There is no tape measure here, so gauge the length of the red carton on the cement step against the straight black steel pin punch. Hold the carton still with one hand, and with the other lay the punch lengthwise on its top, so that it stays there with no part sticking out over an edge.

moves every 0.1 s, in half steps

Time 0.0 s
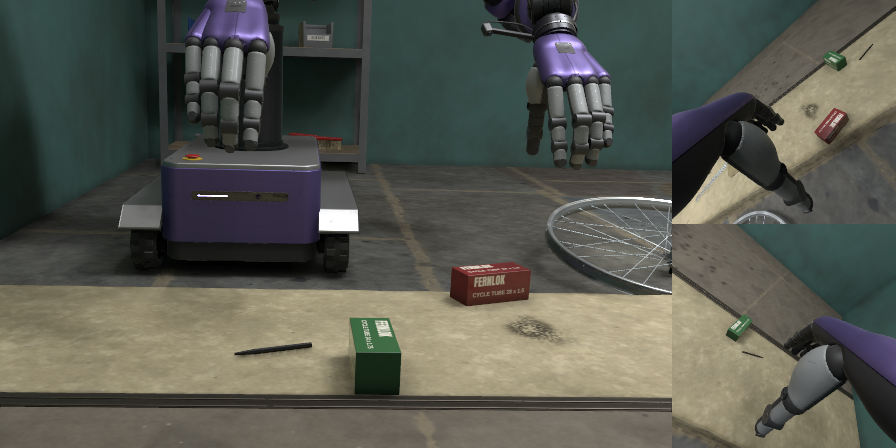C512 R465524550500600500506500400168t526482716i537682718m507683719r478684713l451681680e346413582 L609535611500600500494500600168t526518716i537318718m507317719r478316713l451319680e628457766

R498498501 L501498502
R500506503 L500506503e504512483
R501524504e502536496 L498522504e499530483
R499546506e504556492 L499542506e494548484
R500552503501500502500e501566489 L498550504501500502500e494556484
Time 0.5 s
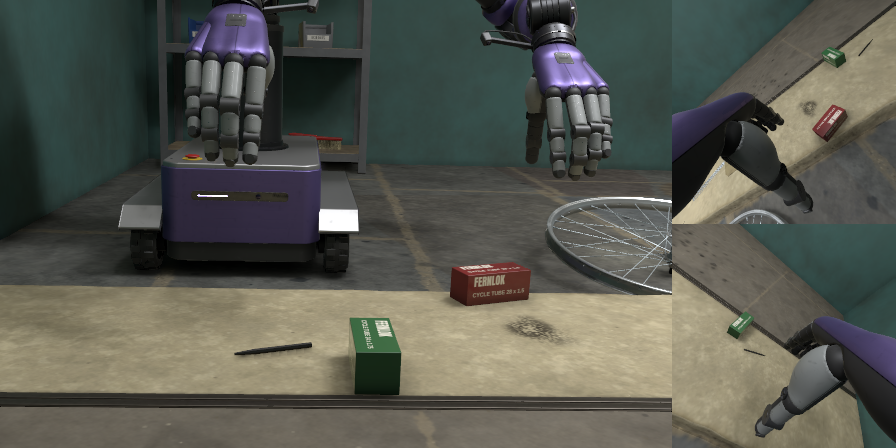C512 R464532551500600500506500400168t526481716i537682718m507683719r478684713l451681680e346419581 L609541612500600501494499600168t526518716i537318718m507317719r478316713l451319680e627462766

R498544501e500562487 L498544501500500500500e494556484
R502526499500500500500e498550488 L500528497e497548484
R500506497499500498500e499530493 L500510497497500500500e500534484
R500494497 L500498497e501518486
hold
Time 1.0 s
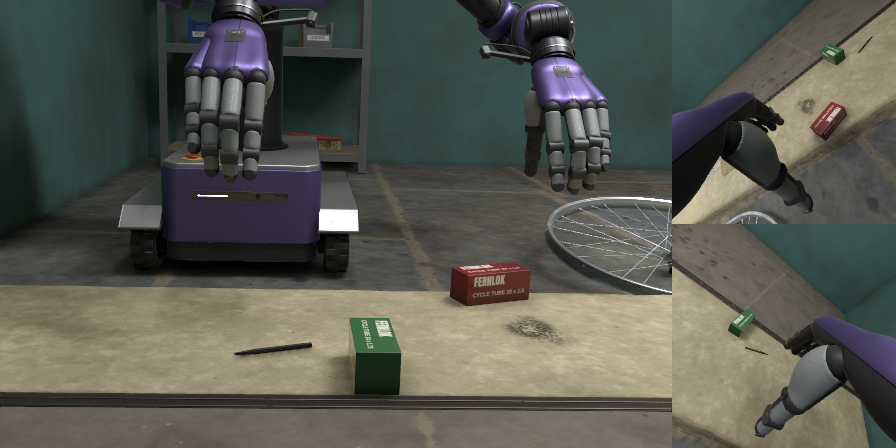C512 R465536550501600500506500400168t526481716i537682718m507683719r478684713l451681680e345427578 L609546611500600500494500600168t526518716i537318718m507317719r478316713l451319680e624472766

hold
hold
hold
hold
Ri501500500m501500500r500482502l500496502
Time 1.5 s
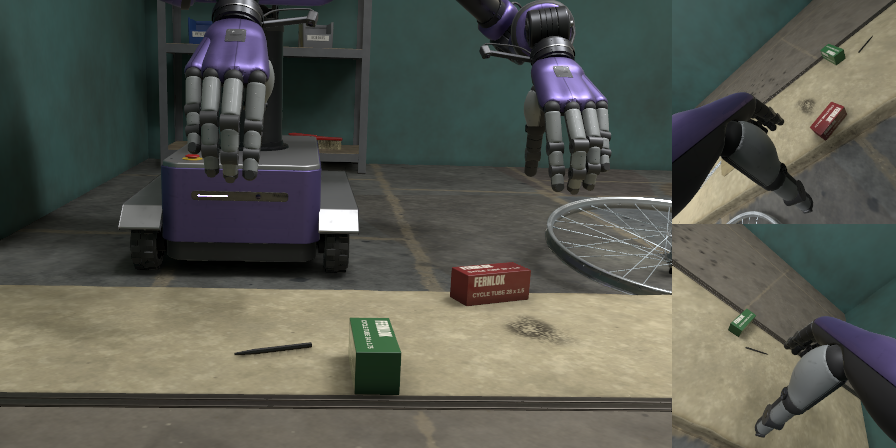C512 R465536550500600500506500400168t526481716i537682718m507683719r478684713l451681680e345427578 L609547611500600500494500600168t526518716i537318718m507317719r478316713l451319680e624472766

Ri503500500m502500500r501428488l503461511
Ri504500500m503500500r503397448l510407492
Rm503500500r504412407l513394444
Rr503459419l508434419
Rr502492456l504481435
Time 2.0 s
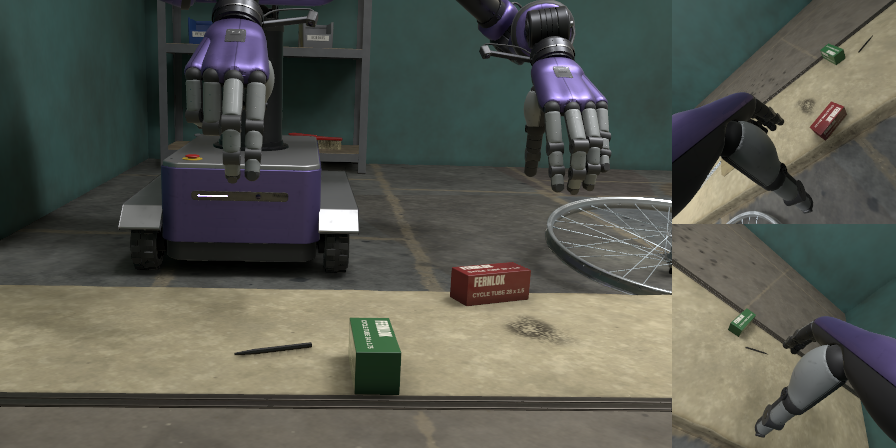C512 R465536550500600501505501400168t526481716i541682718m511683719r482570628l463566634e345427578 L609547611500600500494500600168t526518716i537318718m507317719r478316713l451319680e624472766

Rl500501477
Rr501500496l501500497
Rl501500497 Li499500500m500503500
Rl500501495 Li496500500m500534497r500518502l500504502
Rl501500497 Li493500499m501577474r501572488l503539511
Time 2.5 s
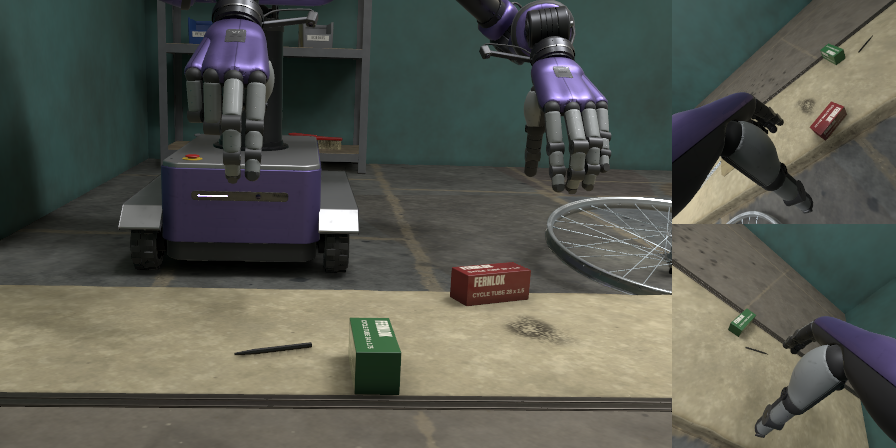C512 R465536550500600500506500400168t526481716i541682718m511683719r483570615l463568606e345427578 L609547611500600500494500600164t526518716i534318718m507338718r478327714l451322682e624472766

Rl500500498 Li492500499m503595433r503603448l510593493
Li494500499m503569425r504588407l513606444
Lm503529446r503541419l507566419
Lr502508456l503519434
Lm501502489l500499477
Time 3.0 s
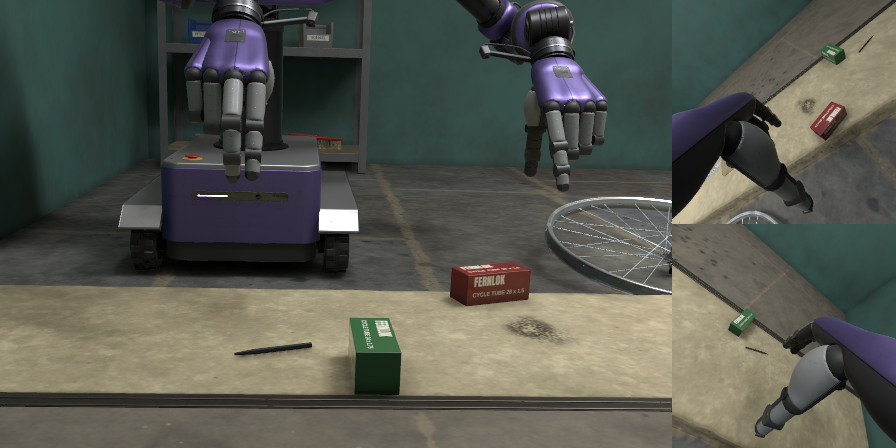C512 R465536550500600500506500400168t526481716i541682718m511683719r483570615l462568605e345427578 L609547611500600500494500600122t526519716i527318717m511424638r482430618l462432609e624472766

Lm500500492r501500496l501500496
Ll501500497
Rt500501500i501498501m500499500 Lt500499500i499502501l501499495
R498504504t500509502i501488501m500491500 L495502497t500491501i499517502
R495510509499500498500t500514502i500485501m500488500 L485506489500498500500t500488501i500519502
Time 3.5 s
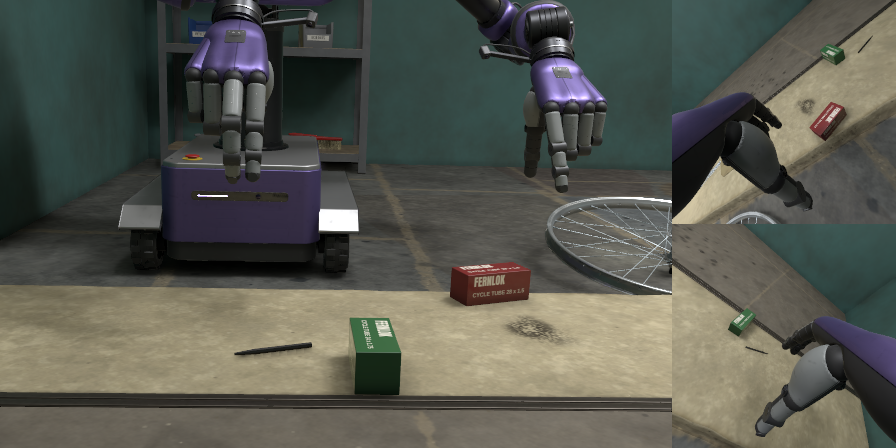C512 R464537551500600500506500400164t526485717i542674720m511678719r483570615l462568605e345427578 L608547610500600500494500600111t527513717i526329720m511424630r483430615l463431605e624472766

R487522519499498496500t500514501m500488500 L471510475t500484501i500514501
R479528528501498494500i500490499m500488500 L454514460499496498500t500486501i500511500
R473536536504496492500t500504500i500489500m500488500 L438516447497496500500t500487500i500512500e511536423
R472540541502496490500i500488500m500488500 L427518441497496500500t500487500e505544415
R466542541502498490500t500502498i500487500m500488500 L425516438494496499500t500489500i500511500e488558414
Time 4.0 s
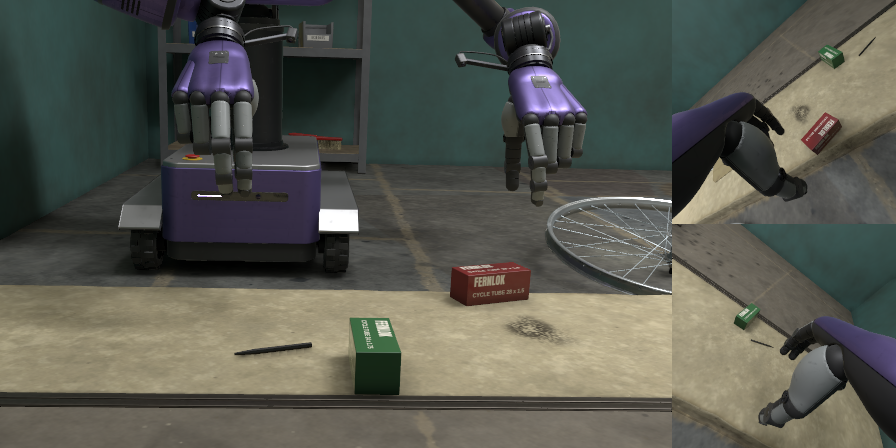C512 R459546559507600501509500400133t526497718i541655719m511659719r483570615l463568605e336433580 L594552598501600502490498599079t527491718i526348720m511424630r483430615l463431605e626480751

R469542544504496489500t500509499i500488500m500488500 L424518436493496501500t500489500i500512500e468574417
R468544542505496491500t500511500i500489500m500488500 L422520435494496502500t500489500i500512500
R466546544505496491500t500511500i500495500m500490500 L420520431494494502500t500490500i500512500
R466546544504496489500t500512500i500497500m500495500 L416520430493494504500t500490500i500512497
R464548548504496489500t500511500m500497500 L414522431493496504500t500490500i500512491
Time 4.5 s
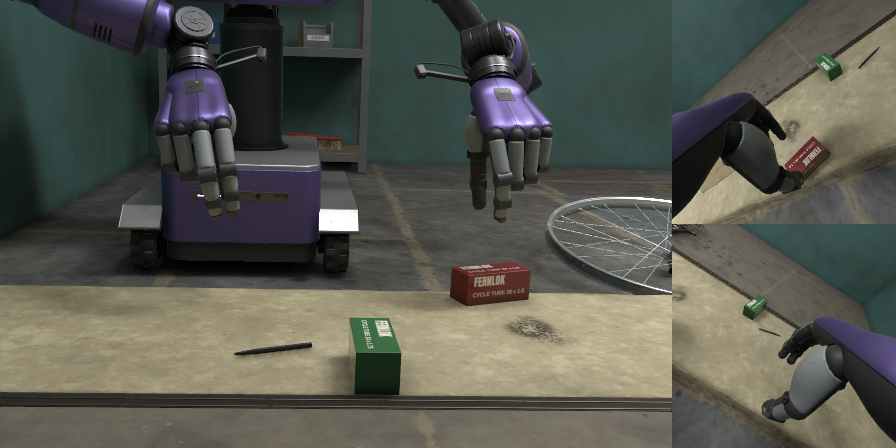C512 R451558571517599503513501401103t527514718i541643719m511644719r483570615l463568605e321443586 L573559580501600501484499599053t527476718i527369718m511424630r483430615l463431605e615500728

R467546545504498489500t500499500m500499500 L416524430494496502500t500490500i501511486
R471540540504498492500t500501500i500497500m500497500r500501499l501500498 L414522428493496501500t500490495i502512482
R480532535504498492500t500504500i500499500m500499500r499500500l501500500e476510512 L418520433493496501500t500490488i502511487
R500518531503496495500t500505500e523456478 L434516446494496502500t501491484i502510493
R507508521503498497500t500505500r500500501e567406449 L449512457494496502500t500496490i501509498
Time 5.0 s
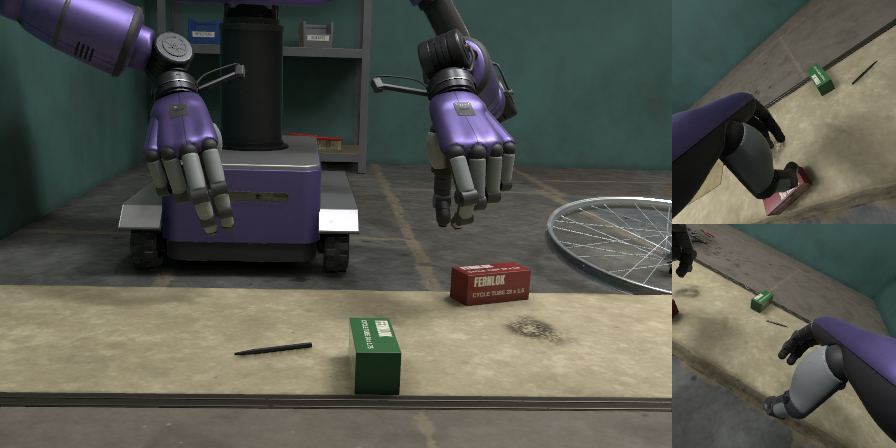C512 R447566580525597505515501401096t527519718i541642719m511642719r482570615l463568604e313446589 L554565563502600500479501598028t528459704i529386698m511424630r483430615l463431605e596515708

R494502502i500501500e589376442 L455510462t500497495i500506500
R480504491e577388455 L447516458494498502500t502489493i501505500
R484498487e548432476 L431520445494496502500t502488493i500503500
R497492490499498506500e527472488 L420522434496494501500
L416522430497494500500t501495499
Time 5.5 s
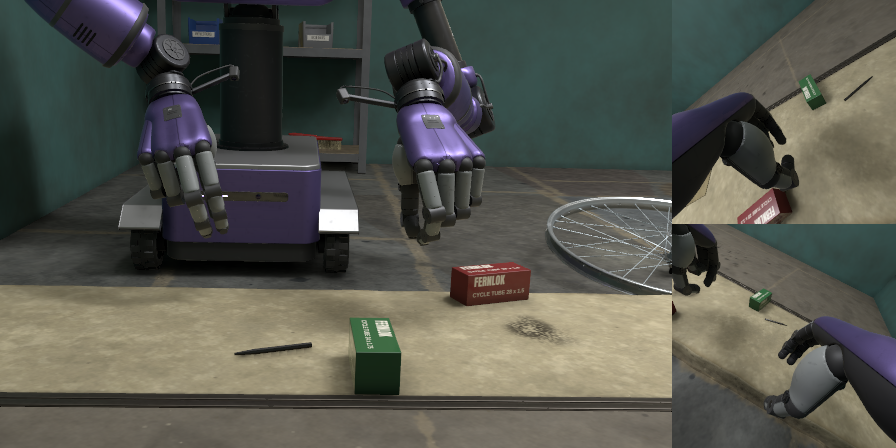C512 R444567580525597506515502401094t527521718i541642719m511642719r483570616l463568605e326426581 L537570549501600499475501597014t529448696i530391698m511424630r483430615l463431605e580522694

L416522430494494499500t500496500
L416520430494494499500t500495499i500502499m500500499l500500499
L414522431494494499500t500494498i500504498m500500496r500499497l500500497
L413522429493496501500t500501500i501501500m499500500r499500500l500501500e435496431
L416522430493496501500t500501500i501502500m499500500r500500499l500500499e448488428
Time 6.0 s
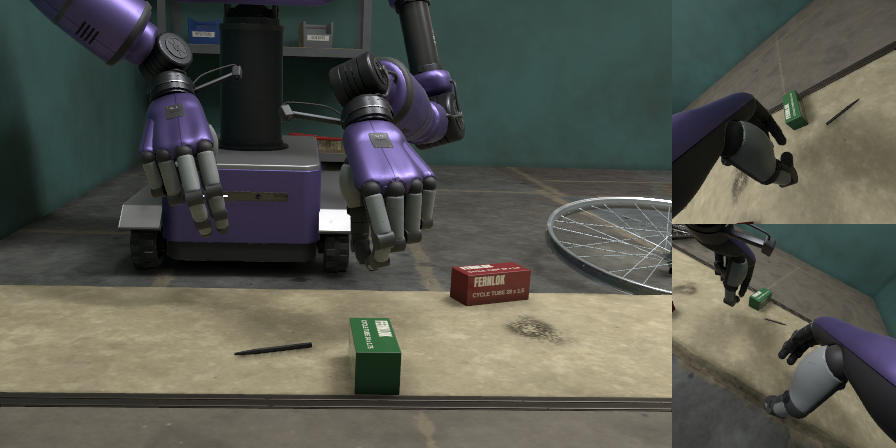C512 R444567580524597506515502401094t527521718i541642719m511642719r483570616l463568605e327425580 L518577532502600499470502595007t529442695i530394697m511424627r483430614l463431603e559525674

L417522428493494501500t500502501i500499501m499500503r500500502l501500502e466476419
L414522431494494502500i500499500e482466409
L418522430493494501500e465468414
L420522431494496502500m500499501e437476430
L421528436493496504500e420480444
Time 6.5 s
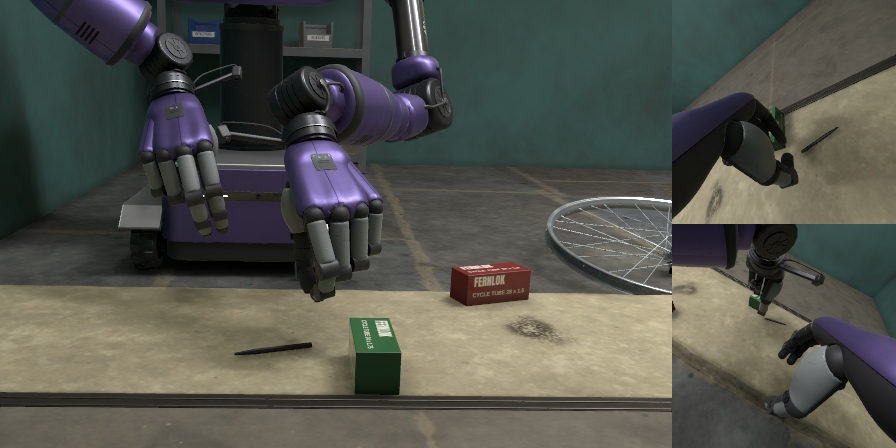C512 R444567580524597506515503401094t527521718i541642719m511642719r483570616l463568605e327425581 L494585511503600498464503593010t529444696i531392698m510424630r483430616l463432605e547517651

L430530444493496504500e425480456
L446534457e439484467
L465536474491498502500e458492483
L484532490e476500496
L493520498e490504503
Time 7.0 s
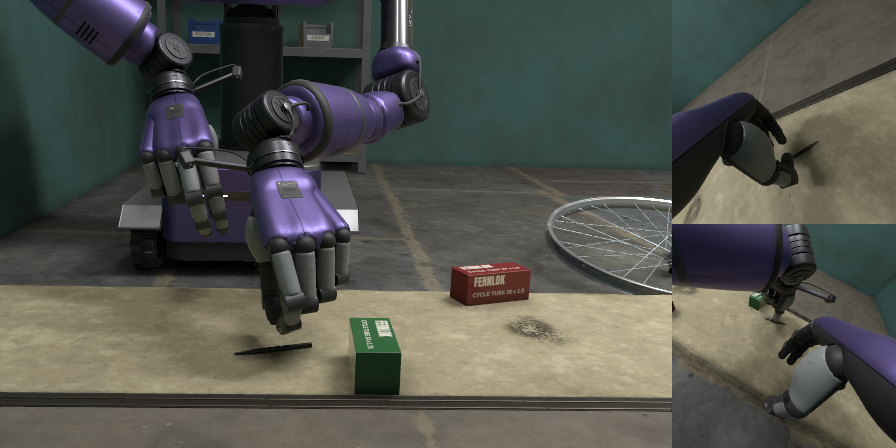C512 R444567580524597506515503401094t527521718i541642719m511642719r483570616l463568605e327425581 L484594502503600496461505592010t529444696i531391698m510424630r483430616l463432605e533512642

L498508501
L500502503497500503500
hold
L498498501
hold
hold
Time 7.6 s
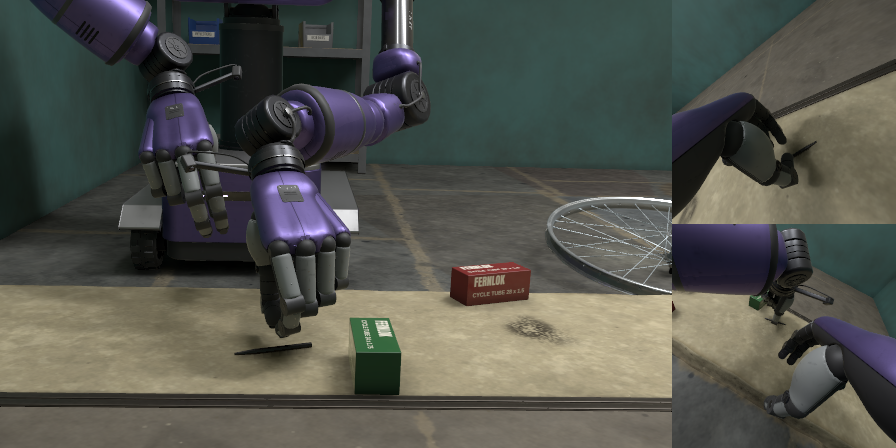C512 R444567580524597506515503401094t527521718i541642719m511642719r483570616l463568605e327425581 L484595502502600495461506592010t529444696i531391698m510424630r483430616l463432605e533513644

R500498503e515494496 L498494501
Re516492494
hold
hold
R501498502
L500498500
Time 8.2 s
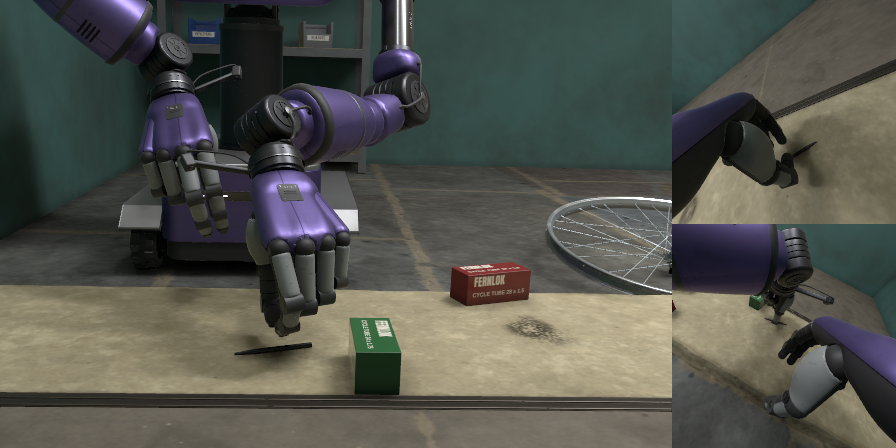C512 R444567580524597506515503401094t527521718i541642719m511642719r483570616l463568605e329423580 L484594502502600494461506592010t529444696i531391698m510424630r483430616l463432605e533514644

L500506500
L501516502
L501526502
L503534500
L501532502
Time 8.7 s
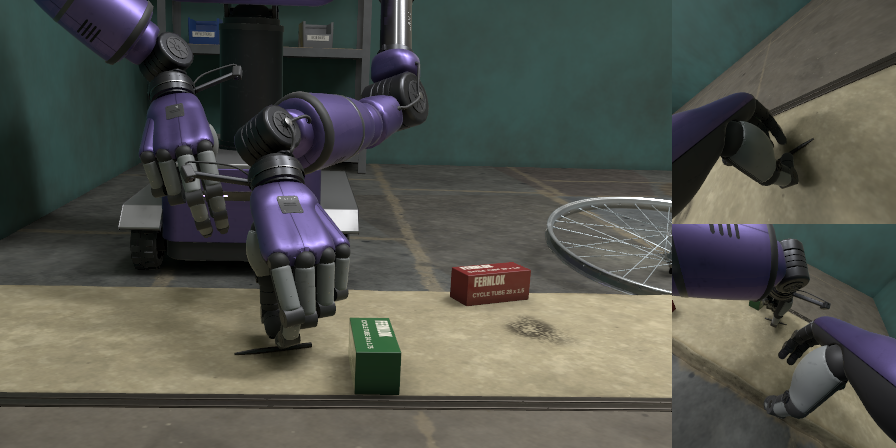C512 R444567580524597506515503401094t527521718i541642719m511642719r483570616l463568605e329423580 L484600502502600495462505592010t529444696i531391698m510424630r483430616l463432605e532514643

L501524502
L501512502
L501508502
hold
Li499501500
hold
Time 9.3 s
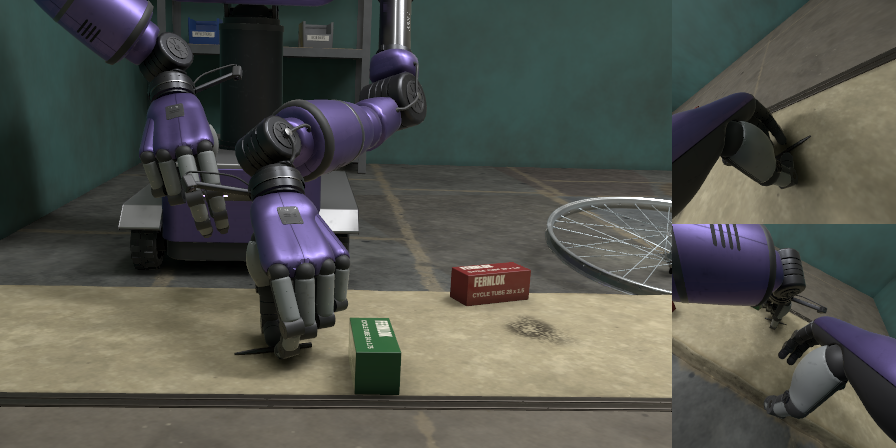C512 R444567580524597506515503401094t527521718i541642719m511642719r483570616l463568605e329424580 L484603502502600495462506592010t529444695i531392698m510424630r483430616l463432605e531514644

hold
L503506503t501495501i500504501
L504504502m501500500
Li500505500
L503504503t500498500i500506500
Lt500498500i500505500
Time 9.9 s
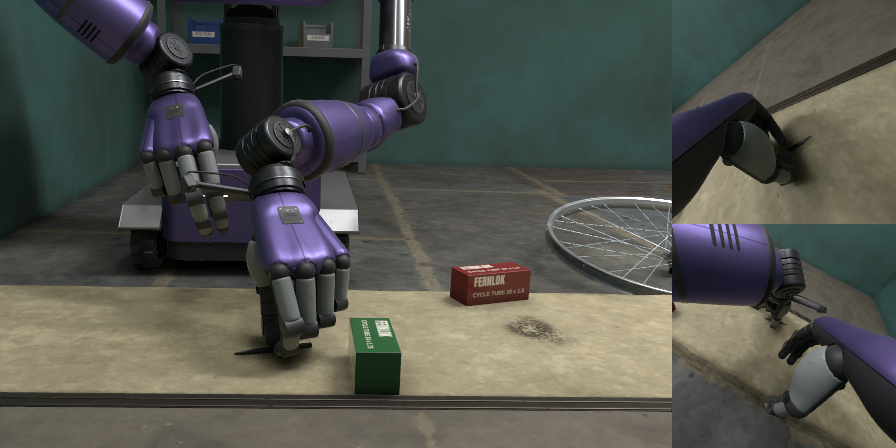C512 R444567580524597506515503401094t527521718i541642719m511642719r483570616l463568605e329424580 L484603502502600494461506592002t529439696i531397698m511424630r483430616l463432605e531514644

Li501505500
Lt500497500i501505500
Lt500497500i501505500
L501504504t500497500i500505500
Lt500497500i500505500
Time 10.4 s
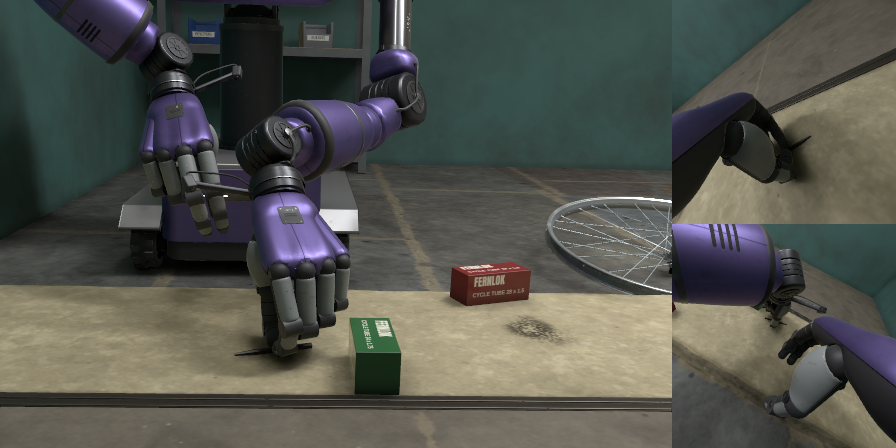C512 R444567580524597506515503401094t527521718i541642719m511642719r483570616l463568605e329423580 L484603502502600494461506592000t529435696i532403698m511424630r483430616l463432605e531514644

Lt500496500i500505500
Lt500496500i500504500
L503502503t500496500
L501498504t500499499i500501499l500500499
L503492503t500498498i500503498m500500497r500500496l500500497
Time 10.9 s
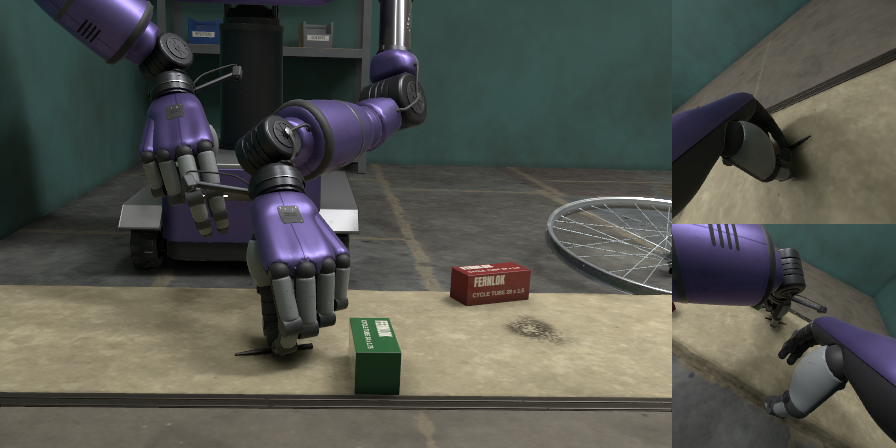C512 R444567580524597506515503401094t527521718i541642719m511642719r483570616l463568605e329424580 L484603502502600494461506592000t529432696i532405698m511424630r483430616l463432604e531514644

L501480502m500500495r500500495l500500495
L500460500t501496498i501505498m500501494r500500495
L500444500t501495498m500500494r500500495l501499496e504488486
L500434500t501494498i501505498m500500494r500499495l501499496e507488484
L500428500m500500494r500499495l501499496
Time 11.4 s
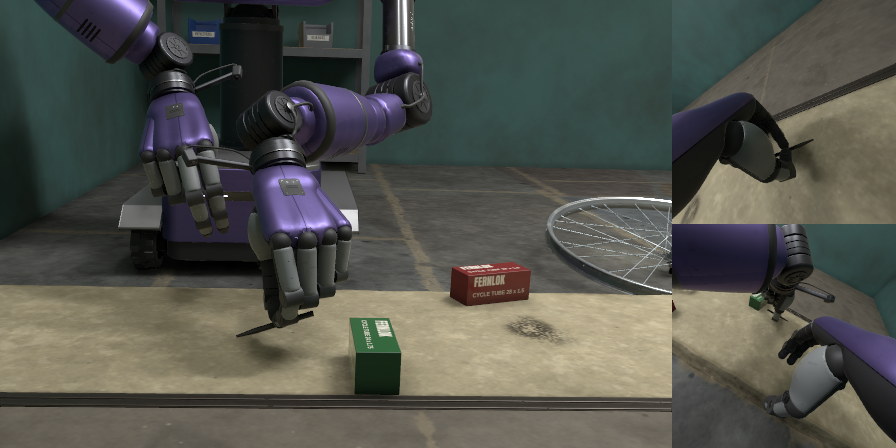C512 R444567580524597506515503401094t527521718i541642719m511642719r483570616l463568605e329423580 L484590502502600493461507592000t530432696i532407698m512424620r483429607l463430597e534514644

L498442501t501493498i501506498m500500495r499499495l500499496
L502462499i501507497m500500495r499499496l500499496
L500482500t501492497m500499495r499499496l500499496
Li501508496r500498496l500499496
Lt501491496m499499496l500499497
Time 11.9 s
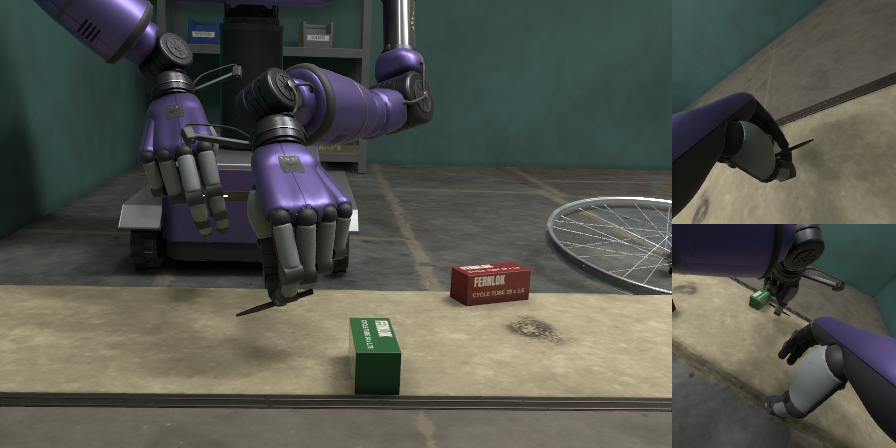C512 R444567580524597506515503401094t527521718i541642719m511642719r483570616l463568605e329423580 L484584502502600494461506592000t530432696i532407698m512423613r483428601l462429591e535513643

Lm499498497r500498497l500498498
L501496502
L509492505r499498498
L521490516
L541484531
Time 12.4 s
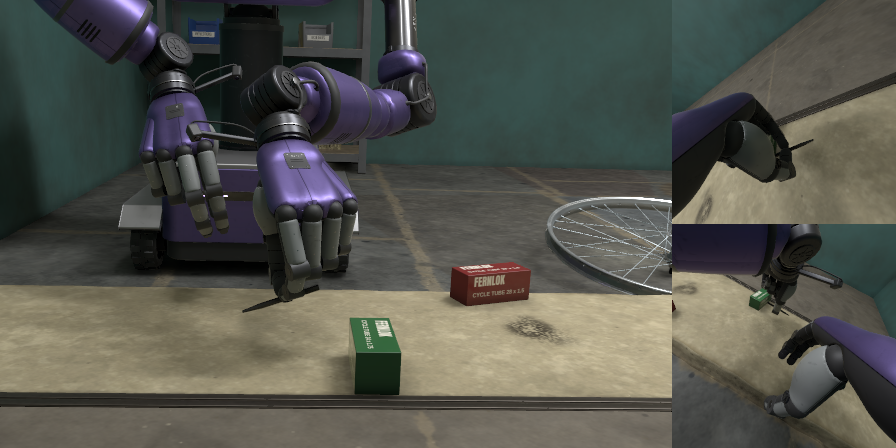C512 R444567580524597506515503401094t527521718i541642719m511642719r483570616l463568605e329423580 L487582504502600494462506592000t529432696i532407698m511421610r482426598l461427589e537514645

L557478546500500503500
L572472555498498504500e568518548
L582470562501498504500
L588468565503498503500
R501498502 L589468567504498505500
